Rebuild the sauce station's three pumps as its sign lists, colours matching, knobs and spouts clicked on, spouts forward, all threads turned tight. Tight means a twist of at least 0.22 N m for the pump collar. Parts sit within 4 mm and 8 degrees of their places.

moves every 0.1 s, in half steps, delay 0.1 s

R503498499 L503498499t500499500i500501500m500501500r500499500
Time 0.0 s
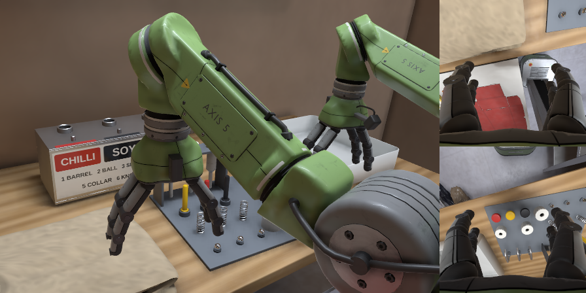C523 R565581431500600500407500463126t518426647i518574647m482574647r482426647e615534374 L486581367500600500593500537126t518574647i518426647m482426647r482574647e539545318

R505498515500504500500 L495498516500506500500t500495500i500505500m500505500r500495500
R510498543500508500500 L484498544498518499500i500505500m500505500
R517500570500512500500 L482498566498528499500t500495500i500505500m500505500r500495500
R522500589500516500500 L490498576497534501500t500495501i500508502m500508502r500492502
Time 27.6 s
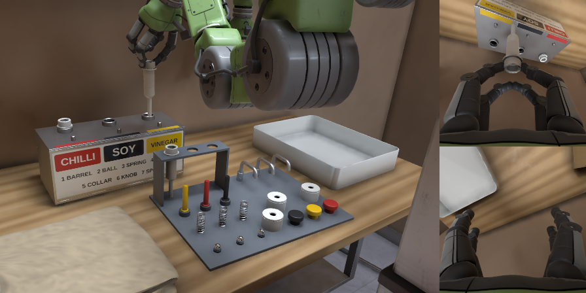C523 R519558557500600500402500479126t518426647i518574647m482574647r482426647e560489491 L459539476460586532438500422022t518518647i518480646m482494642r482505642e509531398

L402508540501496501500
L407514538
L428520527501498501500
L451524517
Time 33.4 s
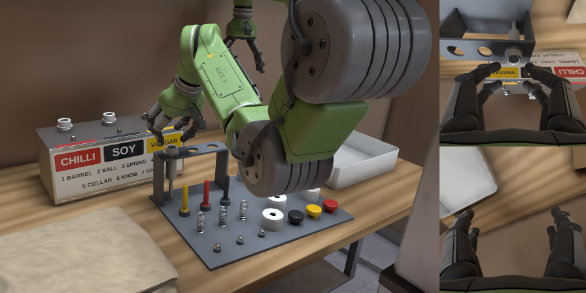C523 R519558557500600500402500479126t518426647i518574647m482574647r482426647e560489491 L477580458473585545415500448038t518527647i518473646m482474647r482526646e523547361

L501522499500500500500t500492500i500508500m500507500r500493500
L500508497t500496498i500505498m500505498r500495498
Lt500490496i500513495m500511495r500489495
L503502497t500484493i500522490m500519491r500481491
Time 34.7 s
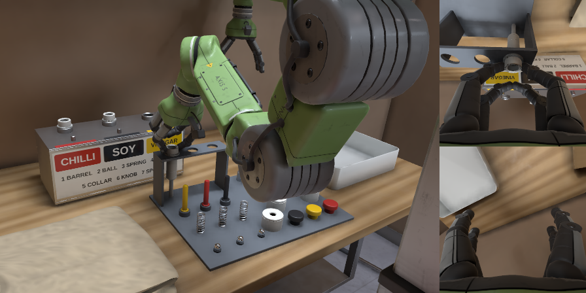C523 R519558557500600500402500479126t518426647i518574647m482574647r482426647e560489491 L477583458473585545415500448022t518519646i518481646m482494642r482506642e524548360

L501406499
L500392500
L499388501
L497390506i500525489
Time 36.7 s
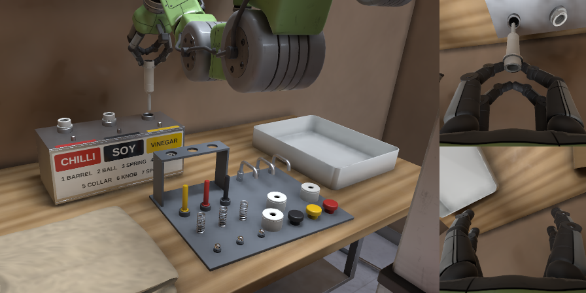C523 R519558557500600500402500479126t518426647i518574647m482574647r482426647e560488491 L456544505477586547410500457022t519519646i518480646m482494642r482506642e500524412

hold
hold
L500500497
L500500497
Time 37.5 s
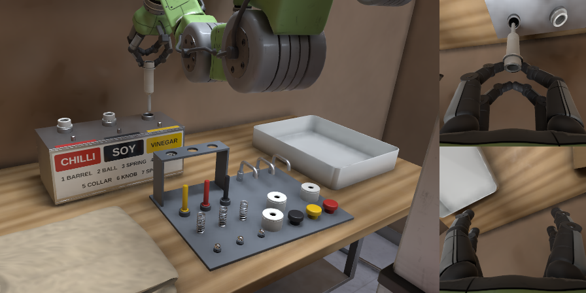C523 R519558557500600500402500479126t518426647i518574647m482574647r482426647e560488491 L456545505477585547410500457022t519519646i518480646m482494642r482506642e500524411

L500562494506500503500i501525489
L500558497t500483493i501525489
L502550496i501525489
L501540499i501525489
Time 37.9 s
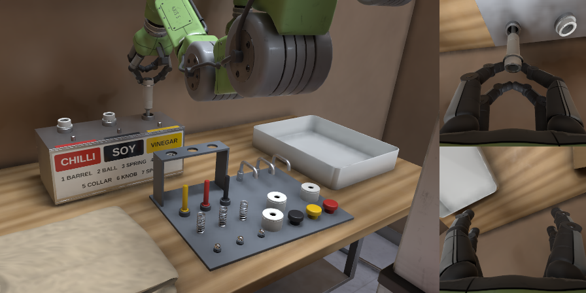C523 R519558557500600500402500479126t518426647i518574647m482574647r482426647e560488491 L456556505475583550410499457022t518519647i518481646m482494642r482506642e502531407

L500536497i501525489
L502538496i501525489
L502548496i501525489
L500556497i501525489
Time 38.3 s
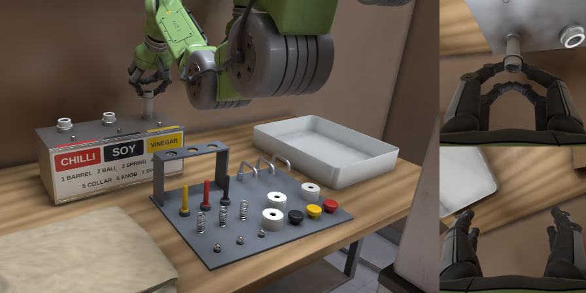C523 R519558557500600500402500479126t518426647i518574647m482574647r482426647e560488491 L456565505475583550410499457022t518519647i518481646m482494642r482506642e503534406

L501554499
L500544497
L502526496
L502510496
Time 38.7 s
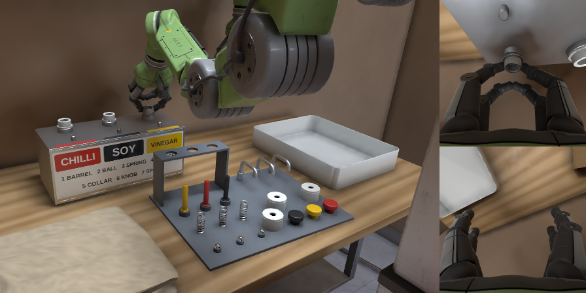C523 R519558557500600500402500479126t518426647i518574647m482574647r482426647e560488491 L456576505475583550410499457022t518519647i518481646m482494642r482506642e504537404

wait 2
L502500496t500491497i501513496m500505498r500495498
L500498497t501500500i500501500m500501500r500499500
Lt500501500i500499500m500499500r500501500
Lt500501500i500499500m500498500r500502500
Lt500502500i500499500m500498500r500502500
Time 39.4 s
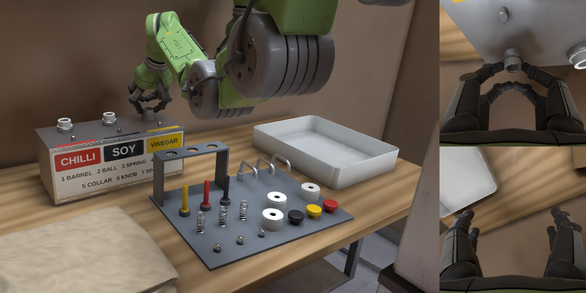C523 R519558557500600500402500479126t518426647i518574647m482574647r482426647e560488491 L456577505475583550410499457027t518521647i518478646m482493642r482507642e504537404

Lt500502500i500498500m500497500r500503500
Lt500508499i500491499m500486502r500514502
Lt500506499i500491500m500484503r500516503
Li500495500m500485503r500515503
Li500500501m500491502r500509502
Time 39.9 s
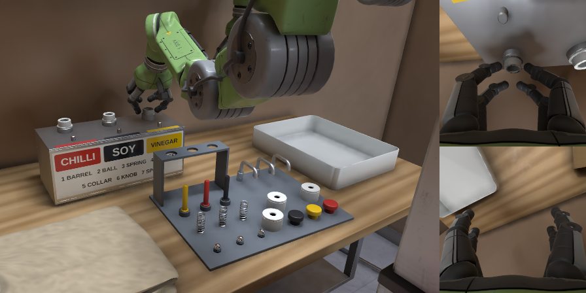C523 R519558557500600500402500479126t518426647i518574647m482574647r482426647e560488491 L456577505475583550410499457039t518527646i518472646m482482644r482518644e504537404

L503496497m500495501
Li500501500m500497501r500503501
hold
hold
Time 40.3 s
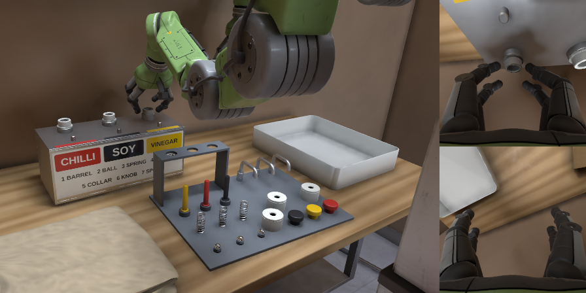C523 R519558557500600500402500479126t518426647i518574647m482574647r482426647e560488491 L456576505475583550410499457040t518528646i518472647m482473646r482527646e504537404

L502474496
L503452494t501498500i500503500m500503500r500497500
L512452481499502499500t501496500i500505500m500505500r500495500
L524470464497504497500
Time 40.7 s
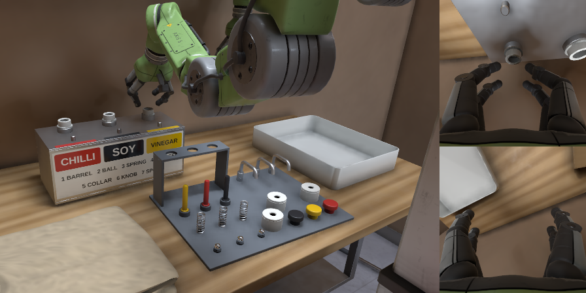C523 R519558557500600500402500479126t518426647i518574647m482574647r482426647e560488491 L456570504475583550410499457038t518527646i518473646m482474647r482526647e504536404

L541486441494506497500t500496500i500505500m500504500r500496500
L555498423493508498500t500496500m500503500r500497500
L564510413492510497500i500506499m500506499r500494499
L565518411490510495500t500499500i500501500m500501500r500499500
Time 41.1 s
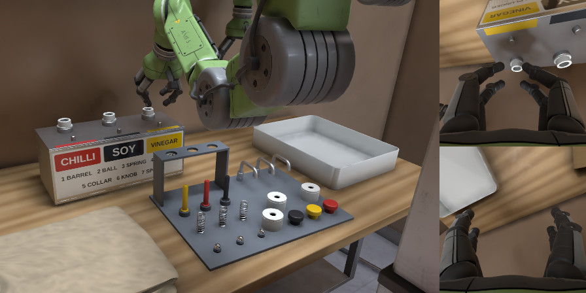C523 R519558557500600500402500479126t518426647i518574647m482574647r482426647e560488491 L465568491479585548408499461028t519522646i518478646m482478647r482522646e508538396

L564524410490510495500t500497499i500506498m500506498r500494498
L565528411490510495500t500500501i500499501m500498501r500502501e535520428
L565530411490512495500t500500501e533518427
L565532411489512497500i500497501m500497501r500503501e533512427
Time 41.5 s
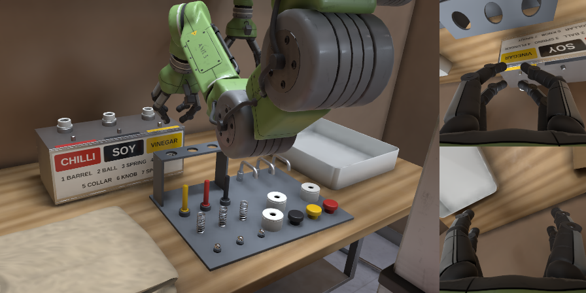C523 R519558557500600500402500479126t518426647i518574647m482574647r482426647e560488491 L477572475484588545406499467022t519520646i518482646m482482646r482518646e516543380

L564534413489512497500e531506427
L564538413488512495500e529502425
L564540413488512495500e528500424
L564542413489512497500e524498422
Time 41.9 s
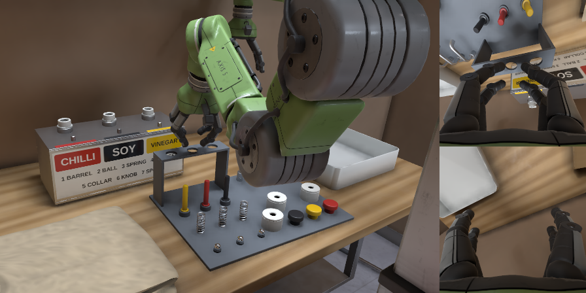C523 R519558557500600500402500479126t518426647i518574647m482574647r482426647e560488491 L490579457489591539403499475026t519521647i518479647m482479647r482521647e522544363

L564544415489512497500
L562546417489512497500
L561548418490510498500
L559550419490510498500
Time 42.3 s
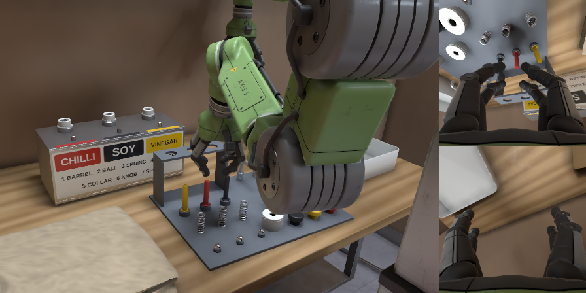C523 R519558557500600500402500479126t518426647i518574647m482574647r482426647e560488491 L505590438495595532401500484026t519521647i518479647m482479647r482521647e527543346

L558556421490510498500
L553560428492510497500
L538556447493508498500
L526548466
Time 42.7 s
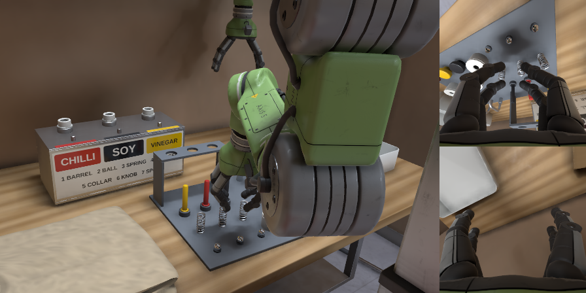C523 R519558557500600500402500479126t518426647i518574647m482574647r482426647e560488491 L516602422497597526400500491026t519521647i518479647m482479647r482521647e526540330

L512530484
hold
hold
L503498500
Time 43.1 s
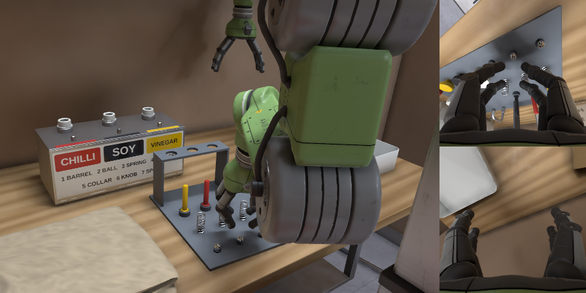C523 R519558557500600500402500479126t518426647i518574647m482574647r482426647e560488491 L518607419498597525400500492026t519521647i518479647m482479647r482521647e524539327

hold
L501502499
L500516497
L500534497500502500500t500497500i500503500m500503500r500497500
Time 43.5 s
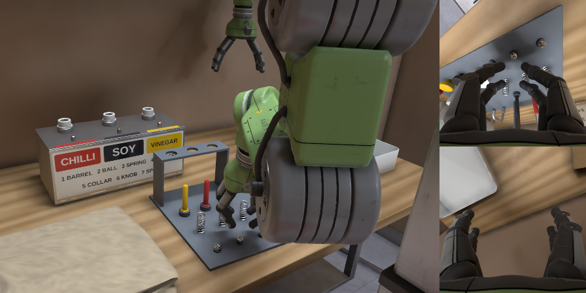C523 R519558557500600500402500479126t518426647i518574647m482574647r482426647e560488491 L518607419498597525400500492026t519521647i518479647m482479647r482521647e524540327

L500542497t500494500i500505500m500505500r500495500
L500538497500500500500i500505500m500505500r500495500
L503522497t500494500i500505500m500505500r500495500
Lt500494500i500505500m500505500r500495500
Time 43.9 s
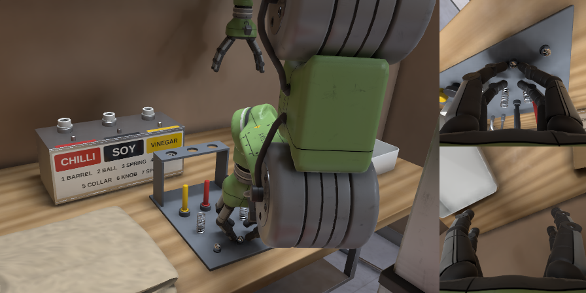C523 R519558557500600500402500479126t518426647i518574647m482574647r482426647e560488491 L518615419498597525400500492016t519515647i518484647m482484647r482516647e524541327

Lt500499500i500505500m500505500r500495500
L500500497i500501500m500505500r500495500
Lm500505500r500495500
Lm500505500r500495500
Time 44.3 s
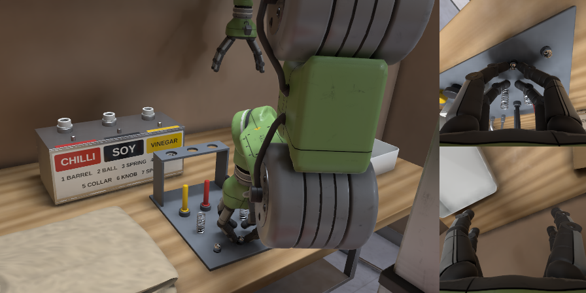C523 R519558557500600500402500479126t518426647i518574647m482574647r482426647e560488491 L518615419498597525400500492012t519514647i518486647m482489647r482511647e524541327

Lm500505500r500495500
Lt500497499i500504499m500502499r500498499
L501500499t500494498i500509497m500506497r500494497
Lt500490496i500514495m500511494r500489494
Lt500490496i500514494m500512494r500488494
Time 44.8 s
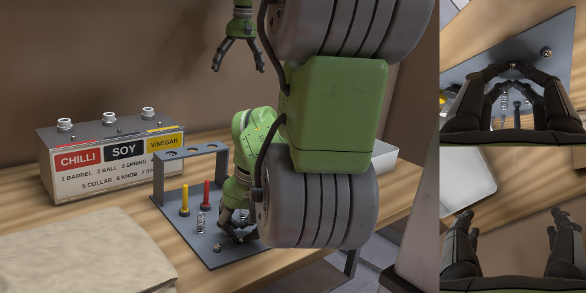C523 R519558557500600500402500479126t518426647i518574647m482574647r482426647e560488491 L518615419498597525400500492010t519513647i518487647m482494646r482506646e524541327

Lt500490496i500514494
hold
L501502501
hold
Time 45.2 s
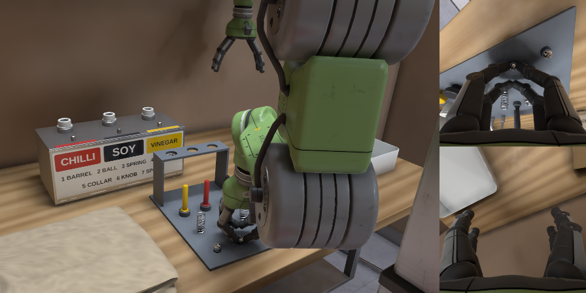C523 R519558557500600500402500479126t518426647i518574647m482574647r482426647e560488491 L518616419498597525400500492009t519513647i518488646m482494646r482506646e524541327

L501500499
hold
hold
L500476500t500492497i500511496m500509496r500491496e501502499
L496452501500498500500t500493498i500510497m500508497r500492497
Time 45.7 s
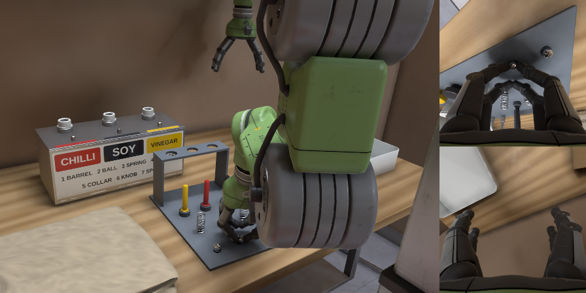C523 R519558557500600500402500479126t518426647i518574647m482574647r482426647e560488491 L518615419498597524400500492009t519513646i518488646m482494646r482506646e524542328

L481440509500496500500t500496499i500506498m500504499r500496499
L461442519500492500500
L437442532500488500500i500506498m500503499r500497499
L421442541500486500500
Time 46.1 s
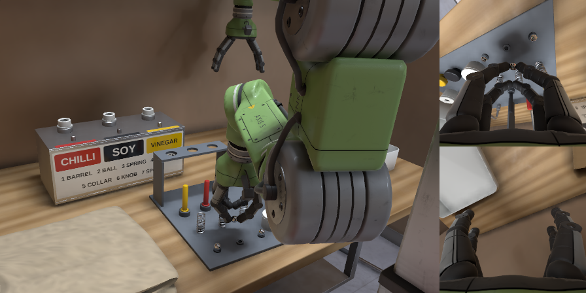C523 R519558557500600500402500479126t518426647i518574647m482574647r482426647e560489491 L512604422497597525401500488010t519513647i518487647m482494646r482506646e527541329

L413444544500484500500
L409448545500484500500
L409452545499482501500
L407454546500482503500
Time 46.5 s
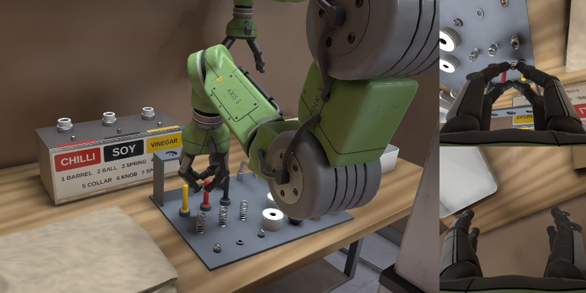C523 R519558557500600500402500479126t518426647i518574647m482574647r482426647e560489491 L494592432495597524403501477010t519513647i518487647m482494646r482506646e531543345

L407454546500482503500
L406456545501482501500
L406458545500480500500
L406462545500480500500
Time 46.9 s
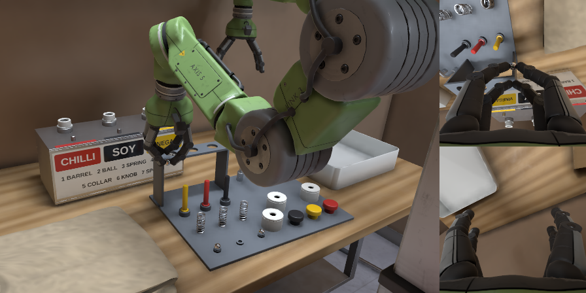C523 R519558557500600500402500479126t518426647i518574647m482574647r482426647e560489491 L474583442492597523406501465010t519513647i518487647m482494646r482506646e523543363

L406462548500480503500
L406462548500482503500
L404464546500482503500t500495498i500507497m500504498r500496498
L404466546501482501500
